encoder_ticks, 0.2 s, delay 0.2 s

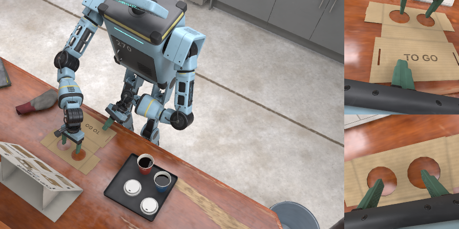R joints 69 5 -72 62 39 -76 -125, 566 -23 29, 29 0 -96, 0 -100 0, 80. L joints 44 27 -89 114 -21 -78 -97, 375 36 26, 78 -16 -60, -20 -98 0, 0. Torso joints 492. Base. Camera 1171 820 1676, -53 -27 -80, -56 83 9
2829,2106,1233,2758,2494,1187,631,80,2550,2352,1039,3345,1807,1164,940,0,492,0,0,2048

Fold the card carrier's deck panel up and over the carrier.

2821,2096,1229,2732,2488,1208,627,80,2549,2354,1039,3336,1806,1175,944,0,492,0,0,2048
